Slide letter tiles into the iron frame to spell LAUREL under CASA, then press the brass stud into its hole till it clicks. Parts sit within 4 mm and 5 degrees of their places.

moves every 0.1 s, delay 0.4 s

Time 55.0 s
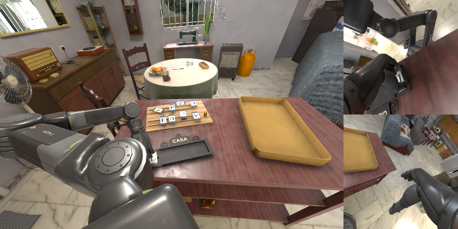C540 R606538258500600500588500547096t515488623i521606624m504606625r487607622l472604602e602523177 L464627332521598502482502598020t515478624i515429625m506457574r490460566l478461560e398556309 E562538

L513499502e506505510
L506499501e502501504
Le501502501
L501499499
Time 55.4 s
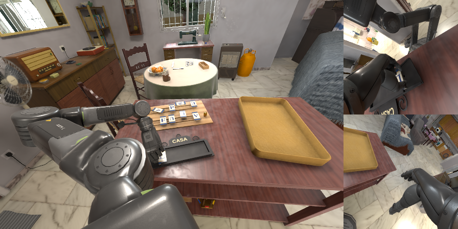C540 R606538258500600500588500547096t515488623i521606624m504606625r487607622l472604602e602524176 L474628333521598502482502598020t515477624i515429625m506457575r490460566l479461560e402558318 E562538

hold
hold
hold
L500493500t500505500i500495500
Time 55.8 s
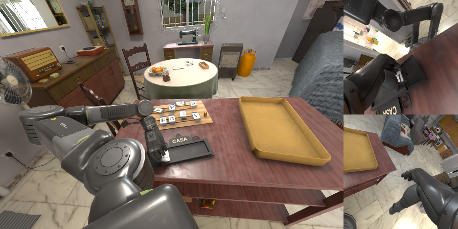C540 R606538258500600500588500547096t515488623i521606624m504606625r487607622l472604602e602523176 L476628334521598502482502598020t515478624i515429625m506457575r490460567l479461560e404559321 E562538

L500486500
L500476502500497501500
L503471505500491501500t500502500
L507475512499482503500
L511485519498474504500
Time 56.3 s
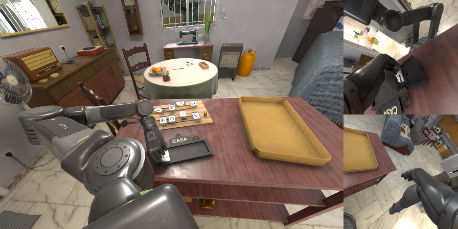C540 R606538258500600500588500547096t515488623i521606624m504606625r487607622l472604602e602523176 L476626334521598502482502598024t515480624i515426625m506457575r490460567l479461560e403559320 E562538

L515493524498469505500
L516497527497466505500e502501504
L516499526497466504500
L516499527497465503500
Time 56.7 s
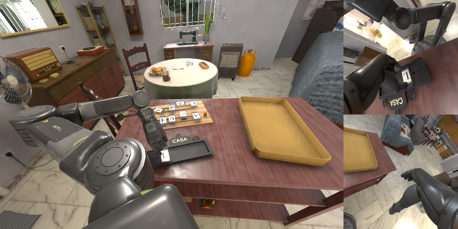C540 R606538258500600500588500547096t515488623i521606624m504606625r487607622l472604602e602523177 L478616337517598504465502594027t515483624i515424625m506457575r490460567l479461560e402557318 E562538

L516499527496465503500
L516499527495465503500
L515499527495465502500
L515499527495465501500
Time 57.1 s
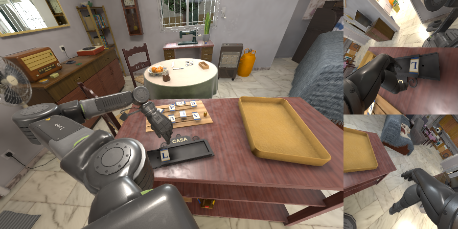C540 R606538258500600500588500547096t515488623i521606624m504606625r487607622l472604602e602523176 L484616348508599506425502567027t515483624i515424625m506457575r490460567l479461560e403557320 E562538

L515499527495465501500
L515499527495465500500e506492509
L515499527495465499500
L514499527495465499500
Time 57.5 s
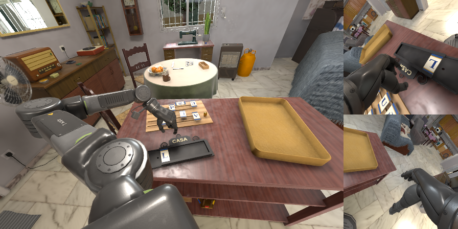C540 R606538258500600500588500547096t515488623i521606624m504606625r487607622l472604602e602524176 L489616360502600501403502522027t515483624i515424625m506457575r490460567l479461560e405554323 E562538

L513499527496465498500
L514499527496465497500
L514499526496465497500e512496514
L514499526496465496500e513503515
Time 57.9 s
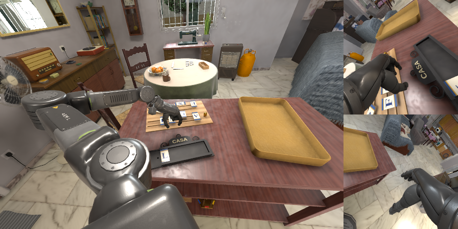C540 R607539258500600500588500547096t515488623i521606624m504606625r487607622l472604602e602524176 L496616371504600494404502473028t515483624i515424625m506457575r490460567l479461560e408550327 E562538

L513498526497465496500e512508515
L513499526497464495500e513511516
L513499526498464495500
L514499526499464495500
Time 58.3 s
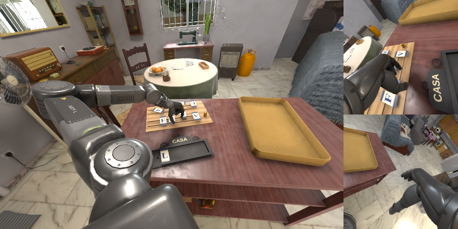C540 R606538258500600500588500547096t515488623i521606624m504606625r487607622l472604602e602524176 L501616382511599491428501431028t515483624i515424625m506457575r490460567l479461560e412546332 E562538

L514499525500465495500
L514499525500465494500
L513499524500465494500
L514499524501464494500
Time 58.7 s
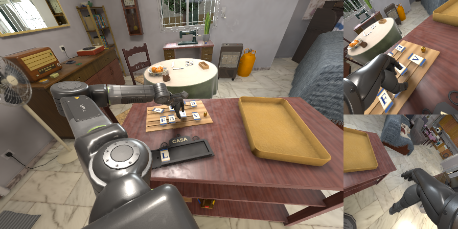C540 R606538258500600500588500547096t515488623i521606624m504606625r487607622l472604602e602524176 L507616393521598495470502405028t515483624i515424625m506457575r490460567l479461560e418550339 E562538

L514499524502465495500
L515499524503465495500
L515499524503465496500
L515500523504465496500
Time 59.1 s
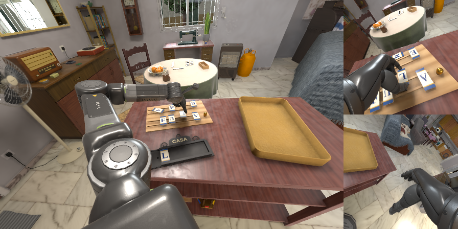C540 R606538258500600500588500547096t515488623i521606624m504606625r487607622l472604602e602524176 L513616404529595507519502402028t515483624i515424625m506457575r490460567l479461560e429554348 E562538

L515499523504465496500
L516499523505465497500e559508512
L516499524505465498500
L517498524506466498500
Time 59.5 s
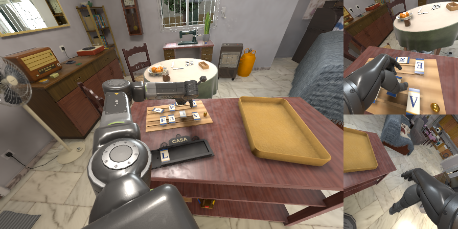C540 R606538258500600500588500547096t515488623i521606624m504606625r487607622l472604602e602524176 L519616415527593525564502423028t515483624i515424625m506457575r490460567l479461560e446558356 E562538

L514499521505470499500
L512499518505473499500
L508499514504479500500
L505499509503487500500
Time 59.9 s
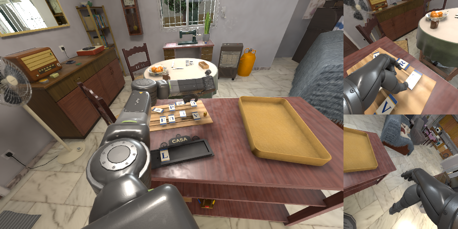C540 R606538258500600500588500547096t515488623i521606624m504606625r487607622l472604602e602523176 L525616426514590542593502464028t515483624i515424625m506457575r490460567l479461560e470562361 E562538

L501499504502493500500
L499498501
hold
hold
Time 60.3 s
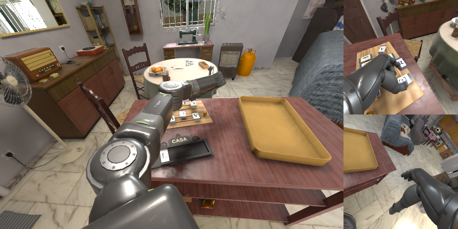C540 R606538258500600499588500547096t515488623i521606624m504606625r487607622l472604602e601523176 L529616433499587549600502497028t515483624i515424625m506457575r490460567l479461560e495565358 E562538

hold
hold
hold
L498498497
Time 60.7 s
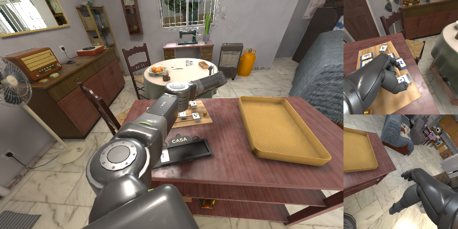C540 R606538258500600500588500547096t515488623i521606624m504606625r487607622l472604602e601523176 L529616434498587550600502501028t515483624i515424625m506457575r490460567l479461560e501566356 E562538

hold
hold
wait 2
L500506498500502500500
L499515498500505500500
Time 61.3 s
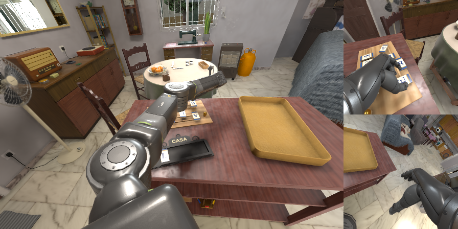C540 R606538258500600500588501547096t515488623i521606624m504606625r487607622l472604602e601523176 L529616434497587550600502501028t515483624i515424625m506457575r490460567l479461560e500566356 E562538

L498524498500505500500
L499526498500504500500
L500521498
L500511498
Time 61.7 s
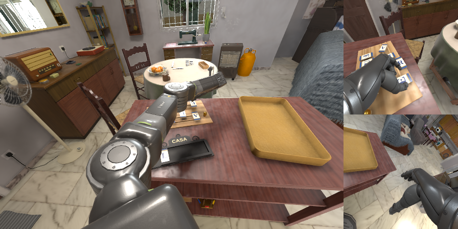C540 R606538258500600500588501547096t515488623i521606624m504606625r487607622l472604602e601523176 L529618434498587550600502499028t515483624i515424625m506457575r490460567l479461560e499566356 E562538

hold
hold
hold
hold
